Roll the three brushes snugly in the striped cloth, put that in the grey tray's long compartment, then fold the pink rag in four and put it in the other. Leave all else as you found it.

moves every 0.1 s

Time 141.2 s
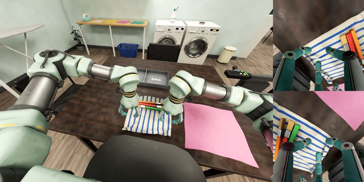C545 R542618322500600499480499402046t500469647i527516647m473515646e606568296 L492618332500600500520500598046t500531646i527485647m474485646e422547332

R517497562 L512497564
R517498562 L512498564
R516499560 L511499562
R514502554 L510502556
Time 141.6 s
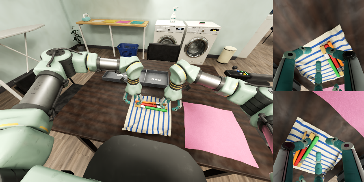C545 R547618342500600499480499402046t500469647i527516647m473515646e602564299 L495618352500600500520500598046t500531646i527485647m474485646e427547334

R512505547 L509505548
R510509539 L508508540
R508511534 L507511534
R506511527 L506512528
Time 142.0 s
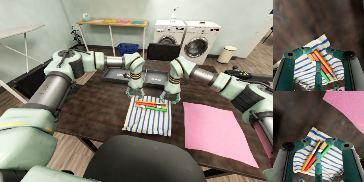C545 R550621355500600499480499402046t500469647i527516647m473515646e597563302 L498621365500600500520500598046t500531646i527485647m474485646e435548335

R505511522 L504511523
R503507513501500500500 L502507514
L501503507
R500500501
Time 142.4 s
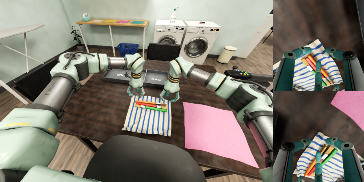C545 R551624360500600500480500402046t500469647i527516647m473515646e594564303 L499624370500600500520500598046t500531646i527485647m474485646e439551335

hold
hold
hold
R499504498e497509500 L499504498
R499510497 L499510498
